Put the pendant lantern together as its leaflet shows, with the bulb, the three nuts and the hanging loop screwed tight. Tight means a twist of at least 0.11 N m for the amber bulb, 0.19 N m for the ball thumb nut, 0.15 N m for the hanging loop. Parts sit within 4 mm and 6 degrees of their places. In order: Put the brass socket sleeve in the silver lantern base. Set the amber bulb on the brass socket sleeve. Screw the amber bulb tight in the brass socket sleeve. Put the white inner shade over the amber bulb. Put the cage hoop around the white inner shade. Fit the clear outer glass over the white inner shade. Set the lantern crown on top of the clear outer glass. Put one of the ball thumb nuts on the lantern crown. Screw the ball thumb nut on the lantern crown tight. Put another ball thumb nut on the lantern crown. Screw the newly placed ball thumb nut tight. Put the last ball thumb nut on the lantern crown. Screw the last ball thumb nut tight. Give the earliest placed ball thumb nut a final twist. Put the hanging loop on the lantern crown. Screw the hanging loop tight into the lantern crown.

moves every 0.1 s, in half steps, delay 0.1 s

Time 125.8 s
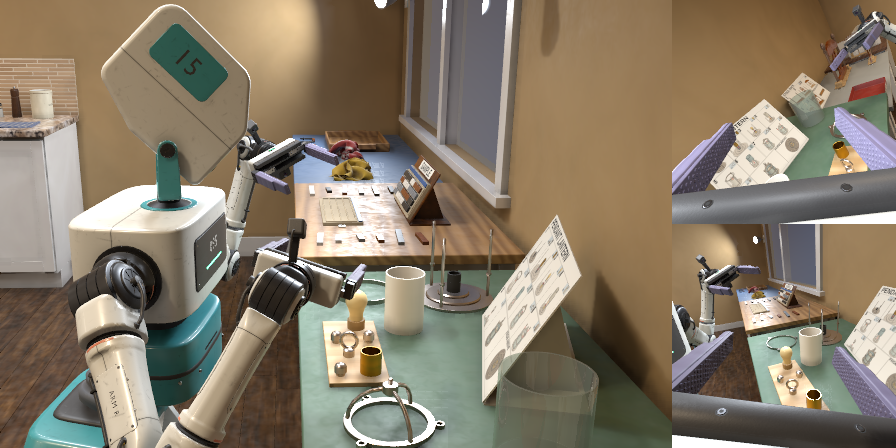C516 R494599541520512597594524478128e441649450 L485585645560507420424537447128e424651688

hold
R500496500 L500496500
R500486500e500486500 L500486500e500486500
R500474500e498472499 L500474500e499474498
R500462500e500462500 L500462500e500462500
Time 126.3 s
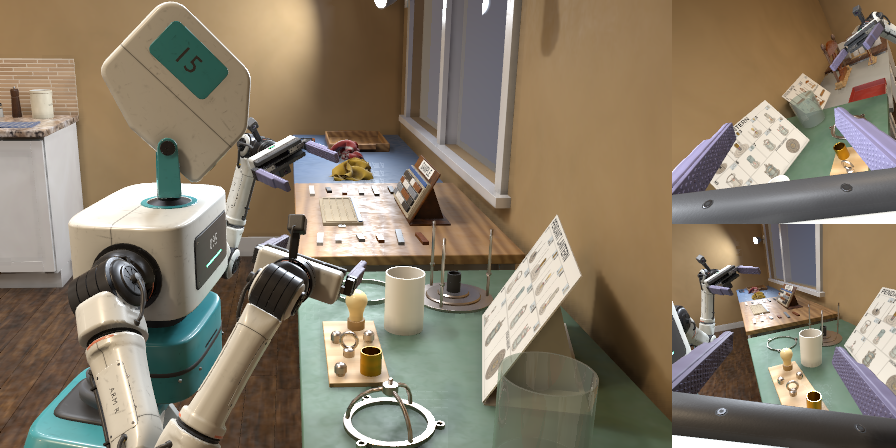C516 R494596541520512597594524478128e441648449 L485582645560507420424537447128e424650688

R500454500e504456499 L500454500e503454505
R500450500e507454498 L500450500e503452505
R500456500e502456499 L500456500e501456502
R500462500e498460499 L500460500e500460500
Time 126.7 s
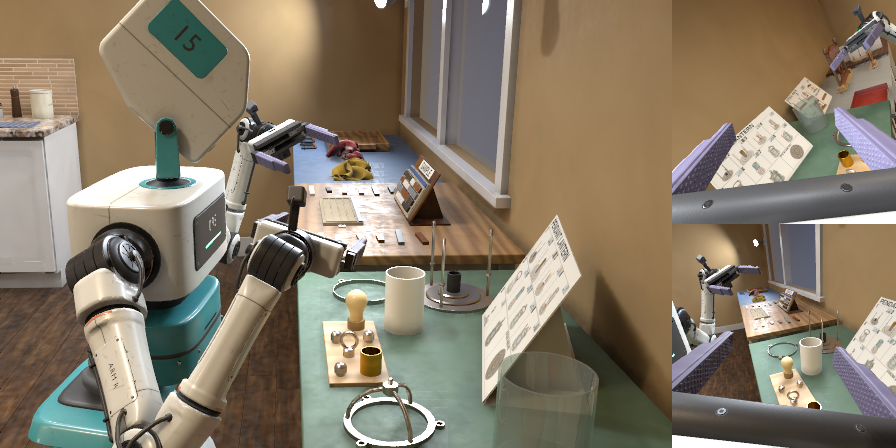C516 R494586541520512597594524478128e442638449 L485572645560507420424537447128e424640689

R500462500e498462499 L500462500e500462500
R500462500e499464502 L500464500e499464498
R500460500e500460500 L500460500e500460500
R500460500e500460500 L500460500e500460500
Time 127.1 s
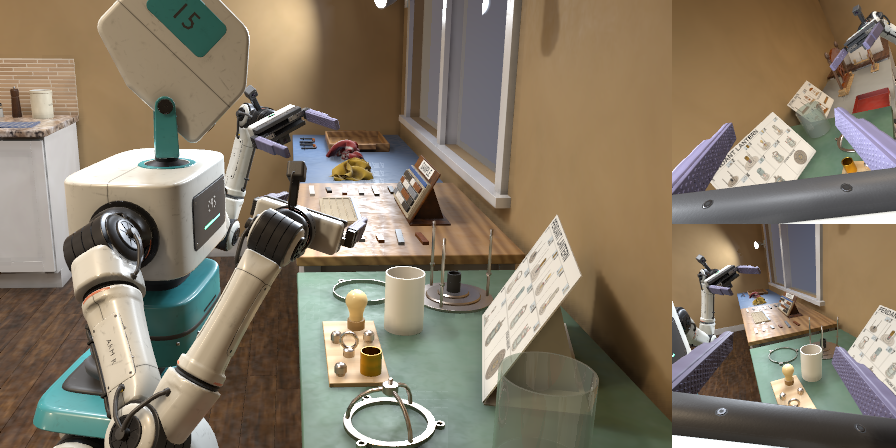C516 R494577541520512597594524478128e442629449 L485563645560507420424537447128e424631689

R500462500e500462500 L500462500e500462500
R500462500e500462500 L500462500e500462500
R500462500e498462501 L500462500e501462498
R500460500e498460501 L500460500e499462498
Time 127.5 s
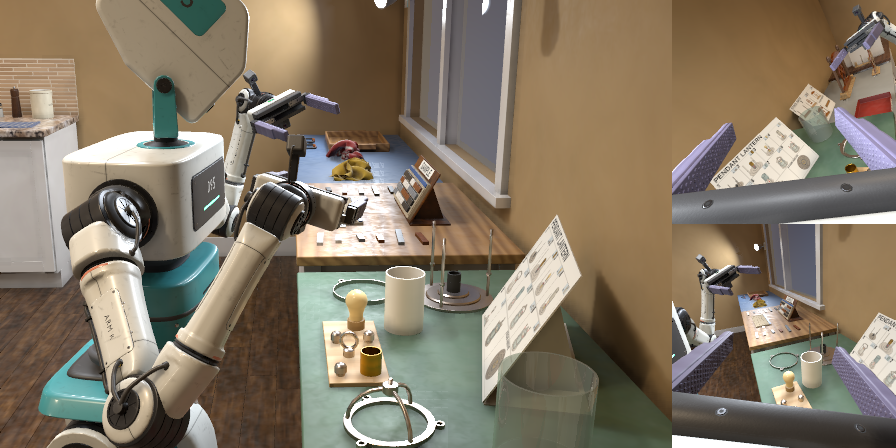C516 R494568541520512597594524478128e442621449 L485554645560507420424537447128e424622689

R500466500e496464501 L500466500e497464495
R500476500e491472502 L500476500e496474493
R500488500e495486503 L500488500e497486495
hold
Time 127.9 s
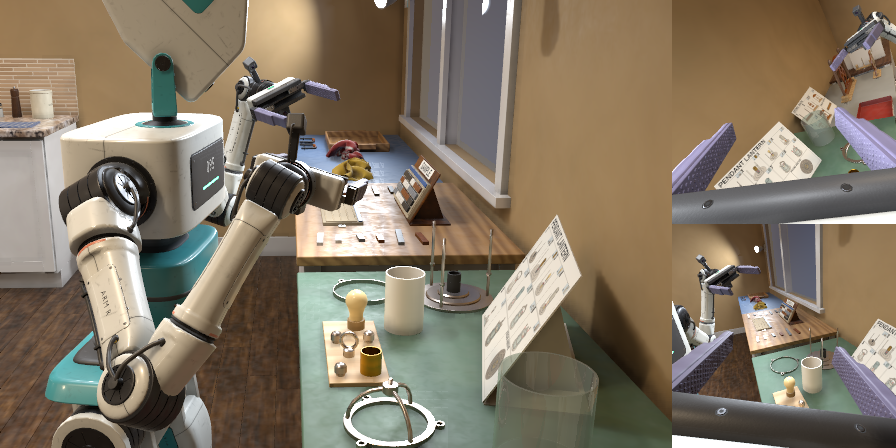C516 R494562541520512597594524478128e441613449 L485548645560507420424537447128e424615688

hold
hold
hold
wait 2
L502500499499500502500
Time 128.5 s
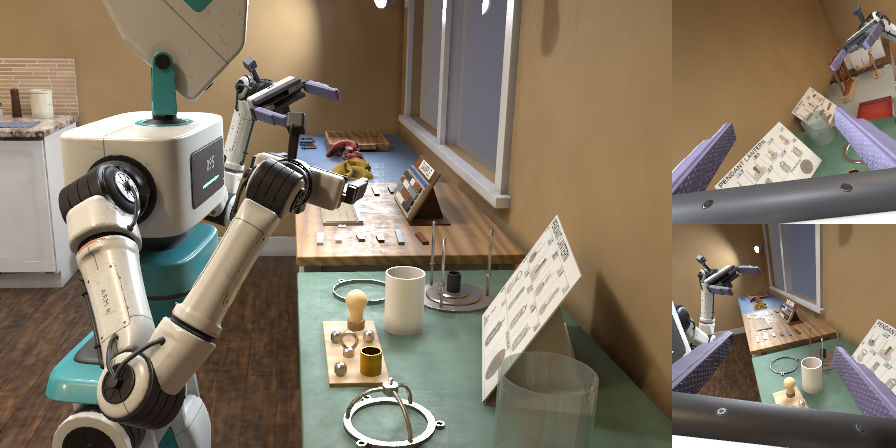C516 R494562541520512597594524478128e441612450 L485548645560507420424537447128e423614688

L509502496499500504500e508500500
L516506494498500508500e515500500
L521508492497500510500e516500501
L526508489497500512500e518498501
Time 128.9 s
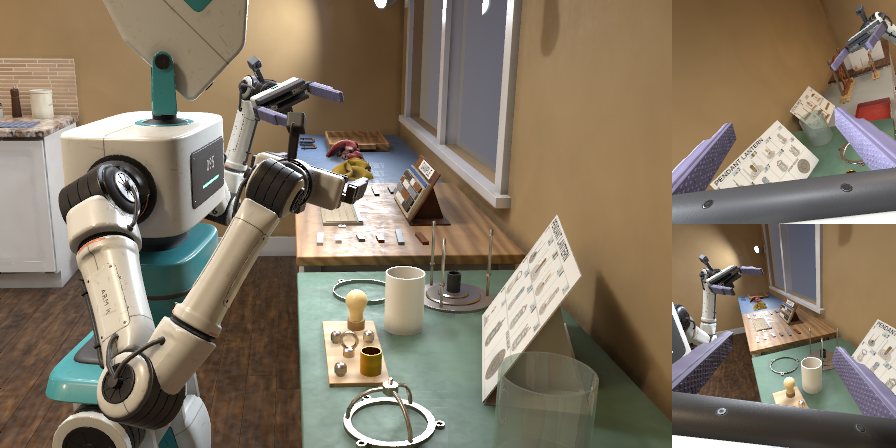C516 R494562541520512597594524478128e441612450 L487549644559509420422533446128e425614688

L531510486496500513500e523498500
L534514483496500515500e527498500
L539516480497500518500e529496500
L543518475496500520500e533492501
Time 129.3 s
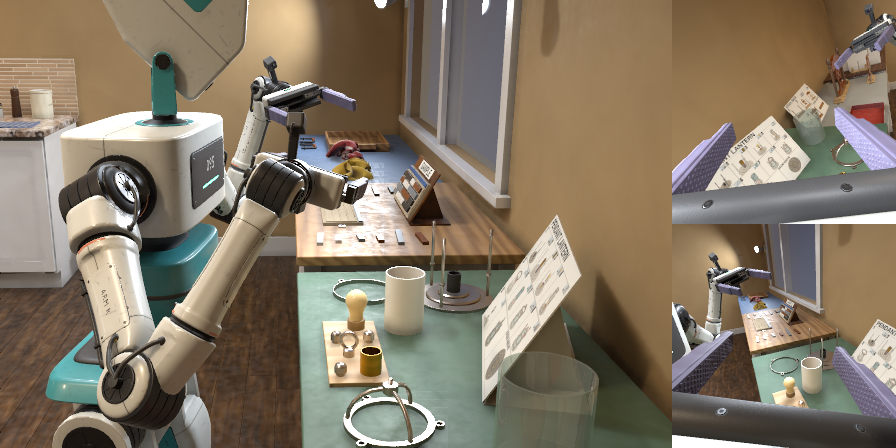C516 R494562541520512597594524477128e441612450 L495552641558513419419523446128e430614688

L546520472496498522500e535492500
L548522470497496524500e537490500
L549522466499496525500e539486501
L550526465501494525500e540484499
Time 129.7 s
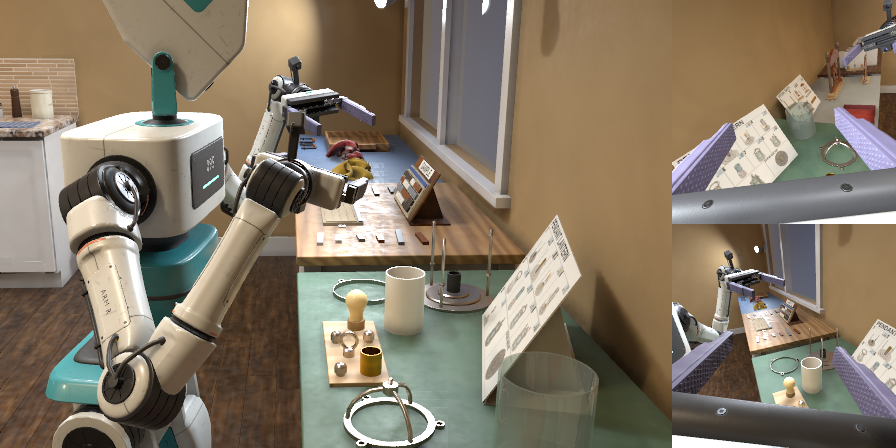C516 R494562541520512597594524477128e441612450 L505556634555521420417506445128e438612688

L550528463503492526500e540484499
L551530461503492526500e542482500
L551532461503490524500e540480499
L549534462506486523500e538478499
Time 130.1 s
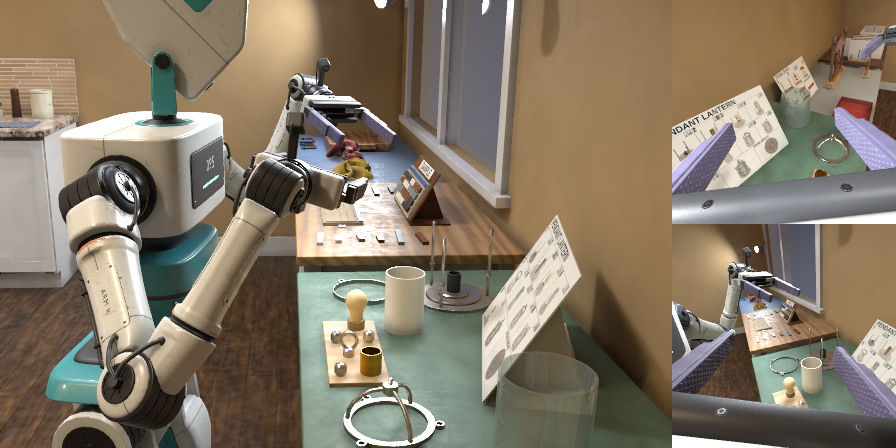C516 R494562541520512597594524477128e441612450 L516563626554534423420491440128e447608689

L546534463508484523500e538474499
L545536465508484521500e538470497
L546538472511482520500e536470498
L544538477511478518500
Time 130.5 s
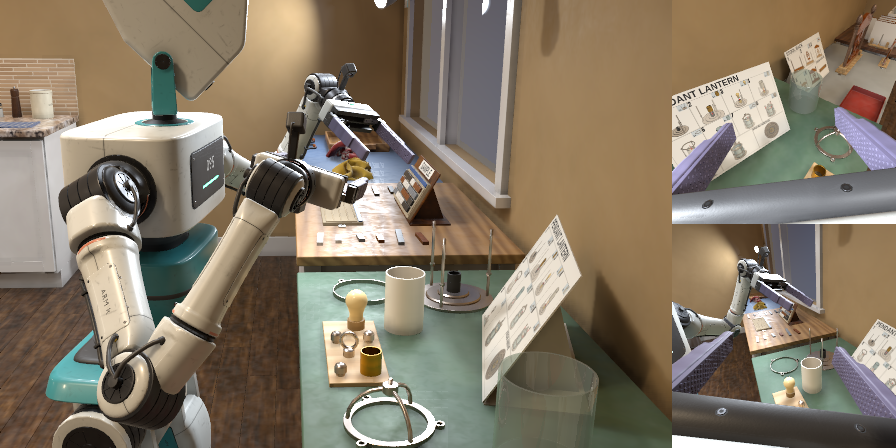C516 R494562541520512597594524477128e441612450 L527571617555548432430482431128e456602688

L541536481510476515500
L539536486511476512500e525470499
L540536493512476510500e520468502
L538534499510476507500e516468503
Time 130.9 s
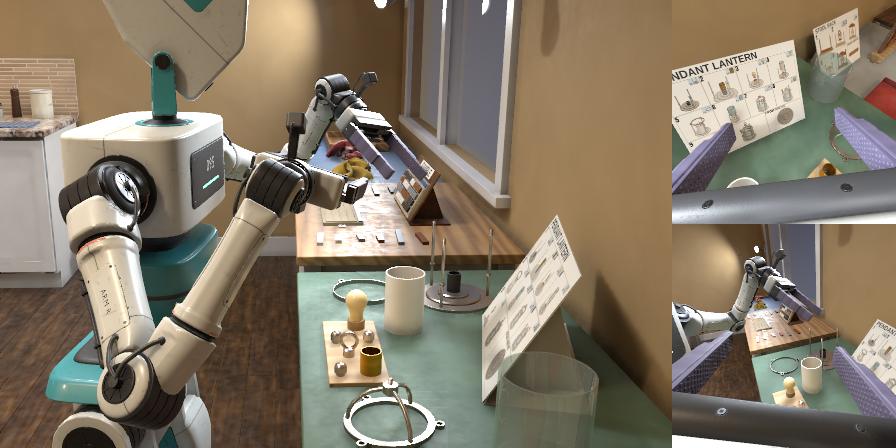C516 R494562541520512597594524477128e441612450 L536579614560561448446482418128e463595688

L534530504511474505500e516468503
L533528509510474503500e515468500
L531526515510476503500e509466505
L528522519508476500500e507468504
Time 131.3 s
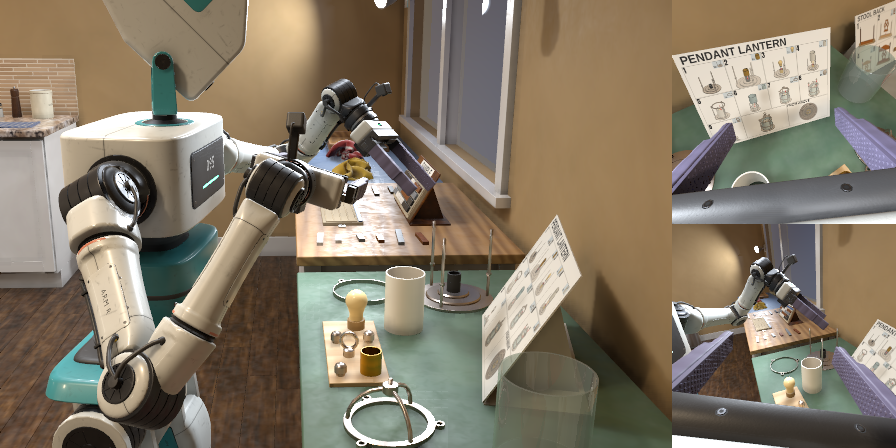C516 R494562540520512597594524478128e441612450 L544586615566567465464487408128e466587688

L525518520509478498500e508474502
L523516521507480496500e504476501
L522514523507480496500e504476501
L519512522506482495500e501476502
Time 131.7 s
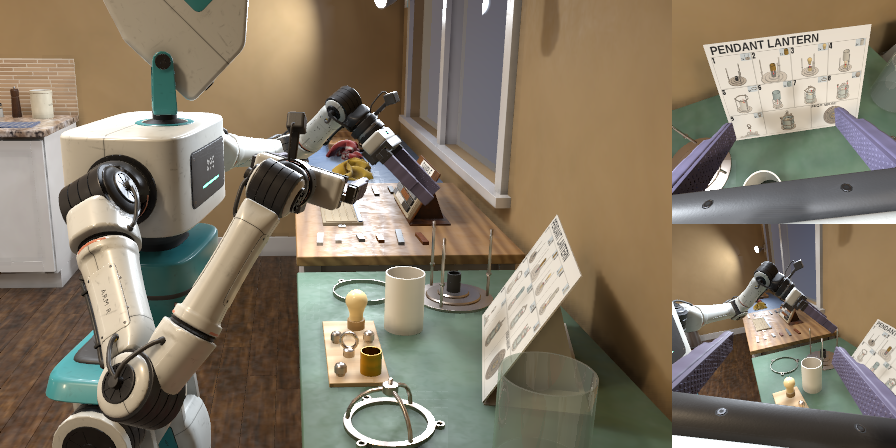C516 R494562540520512597594524478128e441612450 L550590620571568481480494402128e468581689

L517510522506484495500e501480502
L515508519506486495500e501484502
L513506518503488497500e502486501
L510504515503490497500e499488504
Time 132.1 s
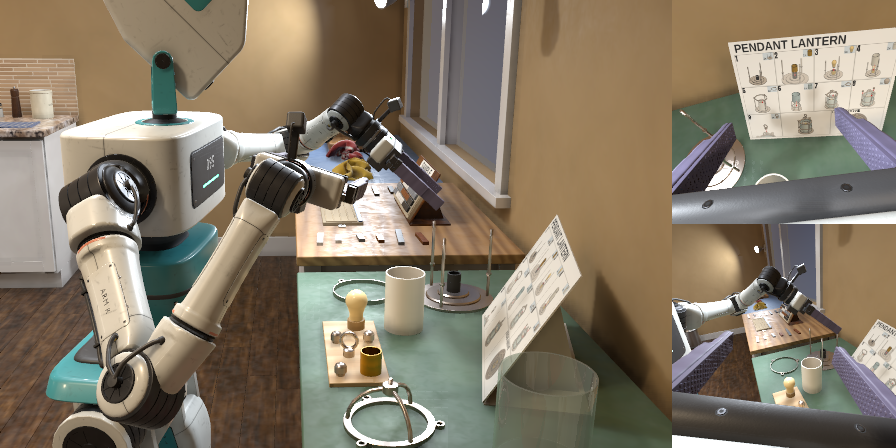C516 R494562541520512597594524478128e441612450 L554593624575566493492498400128e468577689

L507502512503492497500e499492504
L504500509e497494503
L503502505501498498500e498496501
hold
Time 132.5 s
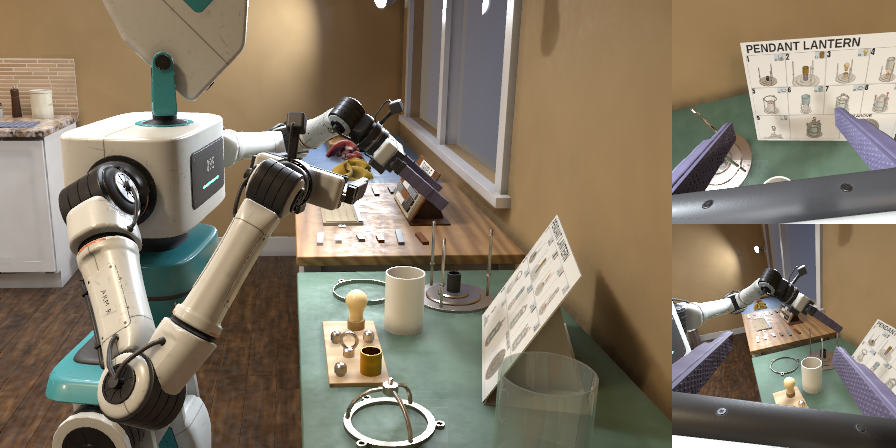C516 R494562541520512597594524478128e441612450 L555593627576564498497500400128e468575690

L500500500
hold
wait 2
R504506501497502503500
R513518504490504507500
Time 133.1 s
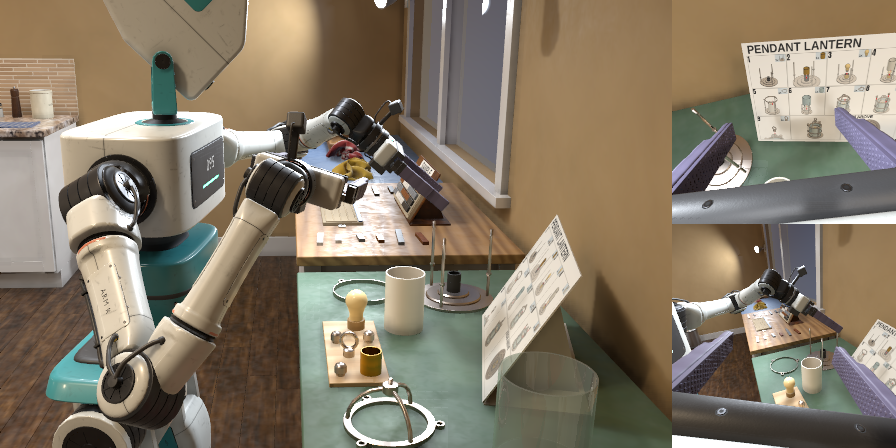C516 R494562541520512597594525477128e441612450 L555593627577564498497500400128e468574690

R525534507482508511500e515480492
R538552505477516516500e517476490
R551566498469524520500e517466484
R561574484464530523500
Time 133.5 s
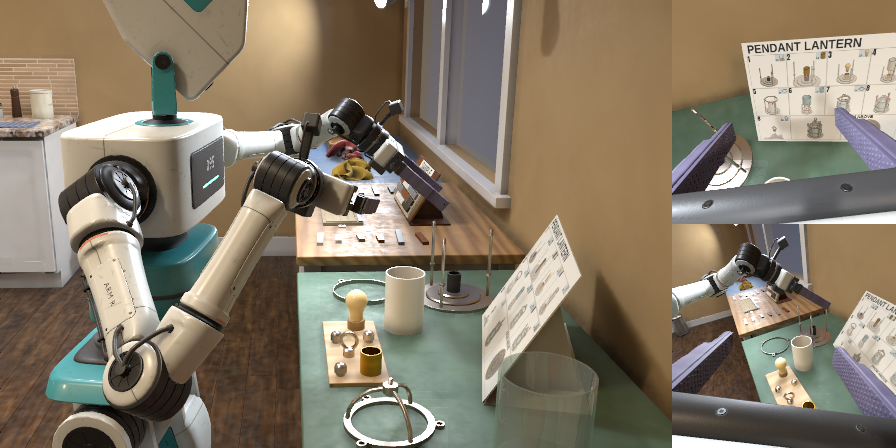C516 R501571542527529592589530465128e443608448 L555593627577564498497500400128e468574690

R570578466462540522500
R578580446460548522500e515442477
R582572424461556518500e511436476
R583558401463564512500e505438476
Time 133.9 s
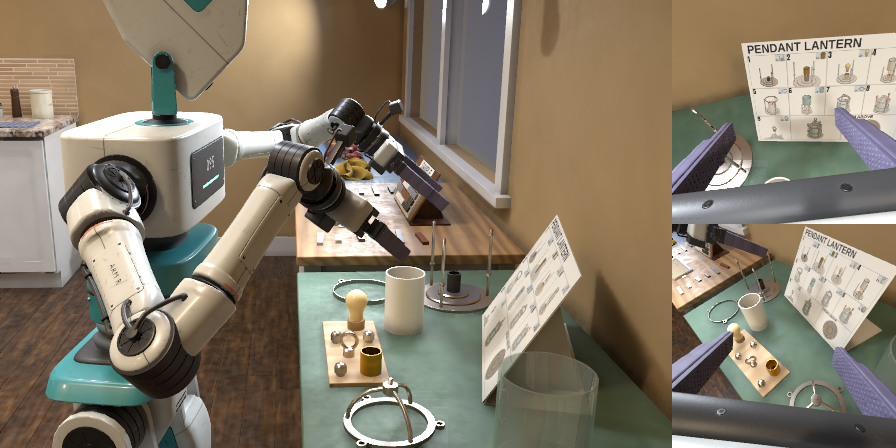C516 R517589533545559567566529431128e448597444 L555593627577564498497500400128e468574690

R580542384467566505500e500440479
R572524375473566499500e494444479
R560508374479564494500e490450483
R546496378482558491500e489458486
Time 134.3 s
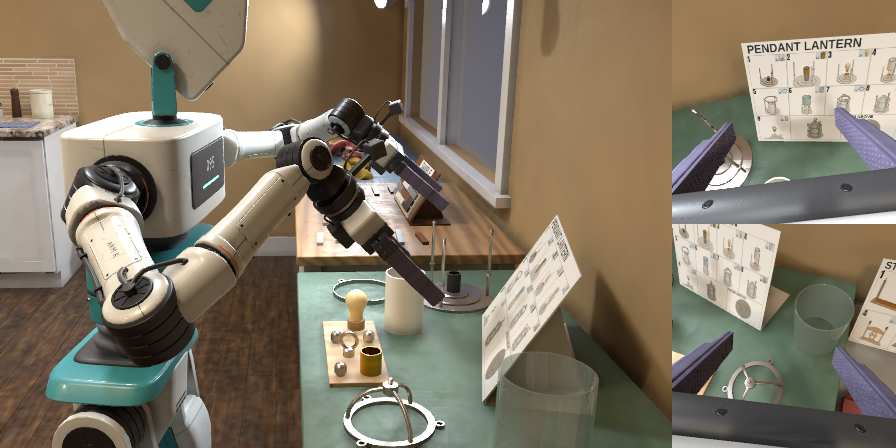C516 R534597507566571524523511403128e448584439 L555593627577564498497500400128e468575690

R536488392485550487500e489464488
R526484412489540486500e488472490
R515484436493528490500e492482493
R507490460495516494500e495490496
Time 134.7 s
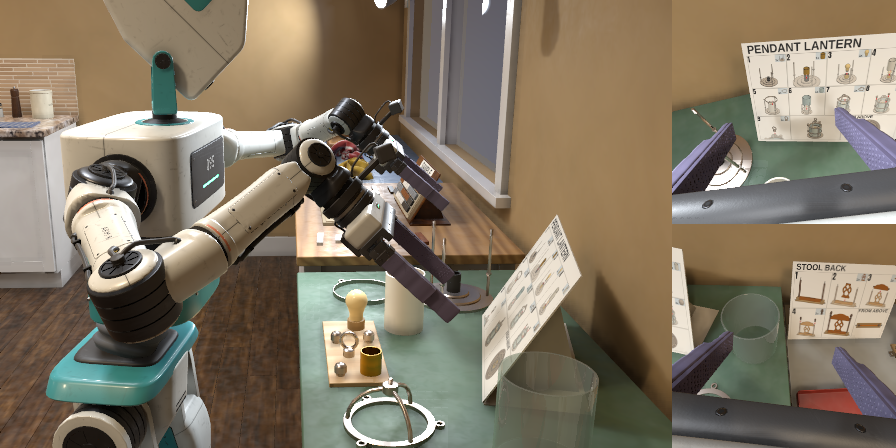C516 R541594485575566492489501401128e445576436 L555593627577564498497500400128e468574690

R503496484497506497500
hold
R499502502500500500500
hold
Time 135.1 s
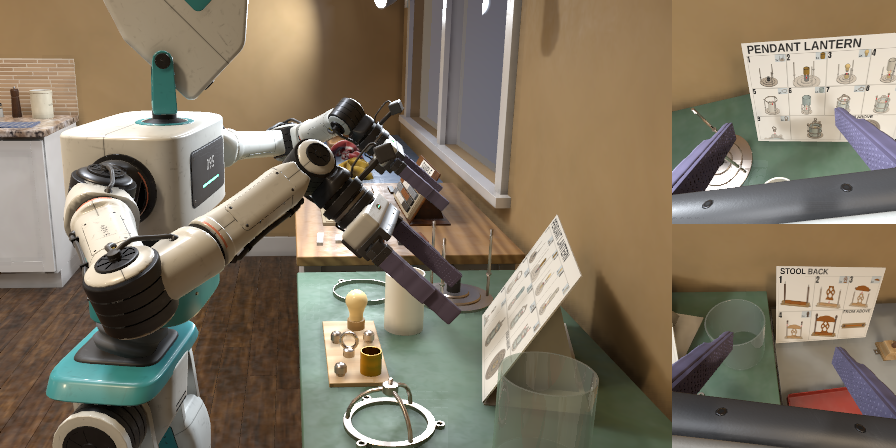C516 R541593481576564488484500401128e444574436 L555593627577564498497500400128e468574690

hold
hold
L491510487500498500460
L479522471500498500460
L466534453500498500460
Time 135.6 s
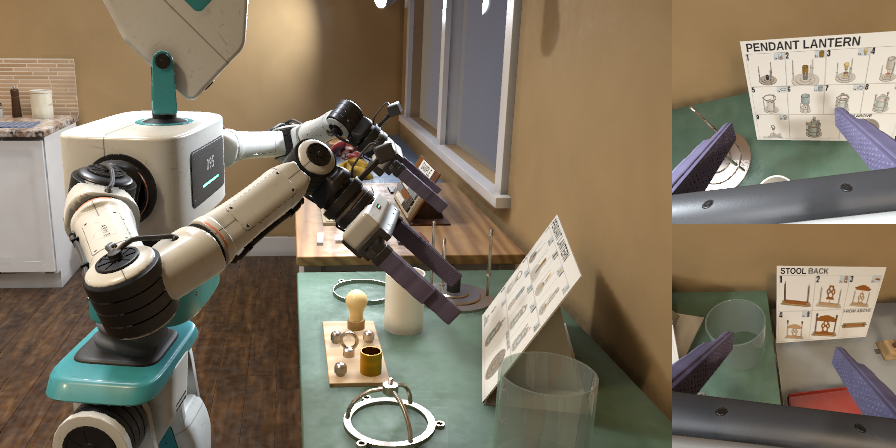C516 R541593482576564488484500401128e444575436 L554595625577564498498500400128e469575690

L457546442499496502500
L451554432499494502500
L448556427
L446556426502496501460
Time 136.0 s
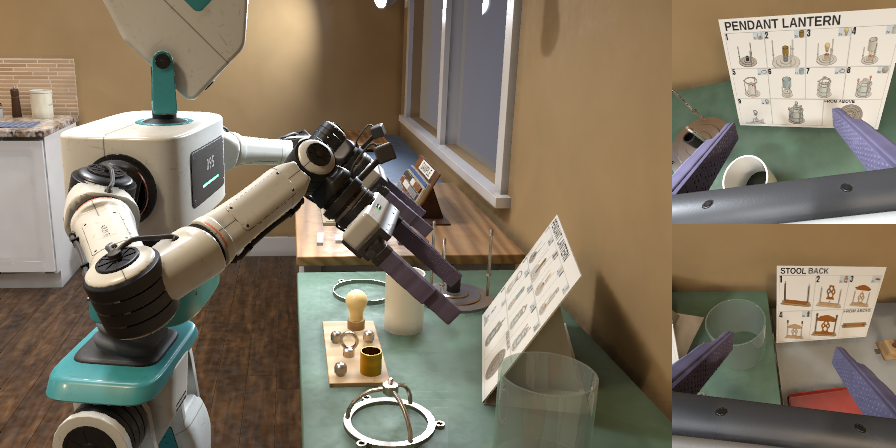C516 R541593482576564488484500401128e444575436 L544605611577564501501500400111e475580683

L446556426500496500466e551526432
L449556425500496500500e554502428
L448556427500496500500e556486423
L448556429499496502500e552484413
